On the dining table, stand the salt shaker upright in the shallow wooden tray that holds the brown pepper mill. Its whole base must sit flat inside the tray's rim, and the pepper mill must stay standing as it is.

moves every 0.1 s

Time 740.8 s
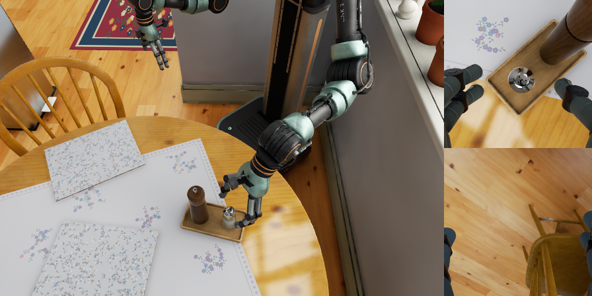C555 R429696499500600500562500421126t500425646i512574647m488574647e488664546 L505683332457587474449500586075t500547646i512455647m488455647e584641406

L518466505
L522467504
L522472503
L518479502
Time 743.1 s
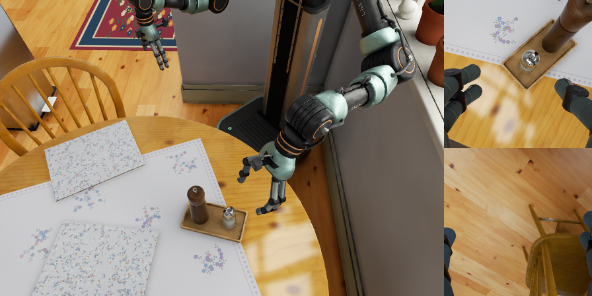C555 R429696499500600500562500421126t500425646i512574647m488574647e488664546 L516667334457587475449500586076t500547646i512454647m488454647e600629400

done
